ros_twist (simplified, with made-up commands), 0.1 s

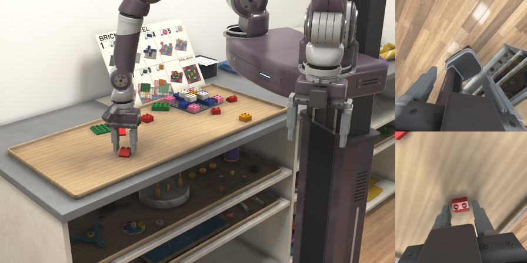R 411 -292 34, 1 0 -100, -81 58 -1, 44. L 188 337 280, 1 1 -100, 71 -71 0, 94. Base. Camera 837 1161 742, -38 -83 -40, -91 42 -1

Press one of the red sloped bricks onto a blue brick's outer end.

right_twist: {linear: {x: -0.005, y: 0.000, z: -0.010}, angular: {x: 0.01, y: 0.04, z: 0.00}}
right_gripper: {position: 0.044}
left_twist: {linear: {x: 0.000, y: 0.000, z: 0.000}, angular: {x: 0.00, y: 0.00, z: 0.00}}
left_gripper: {position: 0.094}
cmd_vel: {linear: {x: 0.000, y: 0.000}, angular: {z: 0.00}}
